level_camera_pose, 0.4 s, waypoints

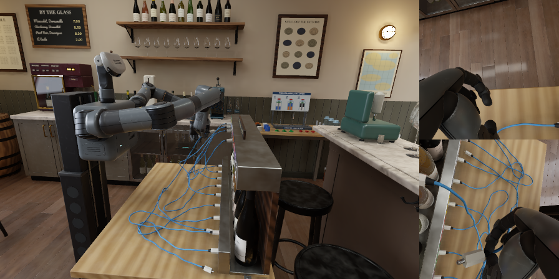R -8 300 1122, 27 78 57, -47 62 -63, 0, tips 15 38 106, 24 50 107, 6 45 63, -14 42 56. L -62 453 1476, 32 80 -50, 36 -60 -72, 11, tips 17 -27 108, 26 -66 109, 6 -44 75, -13 -40 67. Base. Camera 636, 1 28 96, 100 -2 0
R498575530527578557453562437000t500500500i500500500m500500500r500500500 L485613619532580450536440428011t500500500i500500500m500500500r500500500 B500500500

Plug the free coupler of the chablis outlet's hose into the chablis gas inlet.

R503577532528577557454563438000t503508497i499493496r500501500 L484613619
